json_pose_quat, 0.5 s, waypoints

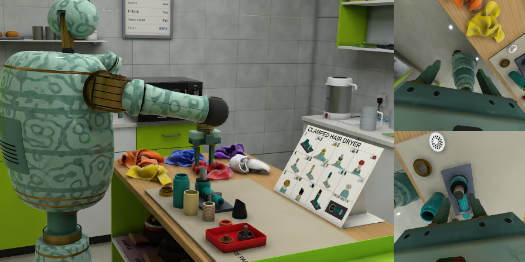R 499 -157 153, -1 0 -100, 94 -33 0, 45. L 376 271 287, -1 0 -100, 26 -96 0, 86. Base. Camera -750 -1437 647, 67 71 -21, 73 -68 3
{"right": {"position": [0.499, -0.157, 0.153], "rotation": [0.000, -0.817, -0.577, 0.003], "gripper": 0.045}, "left": {"position": [0.376, 0.271, 0.287], "rotation": [0.000, -0.991, -0.133, 0.004], "gripper": 0.086}, "base": [0.000, 0.000, 0.000]}

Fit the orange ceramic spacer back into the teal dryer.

{"right": {"position": [0.448, -0.254, 0.176], "rotation": [-0.002, -0.818, -0.575, 0.004], "gripper": 0.060}, "left": {"position": [0.376, 0.270, 0.286], "rotation": [0.000, -0.991, -0.133, 0.002]}, "base": [0.000, 0.000, 0.001]}
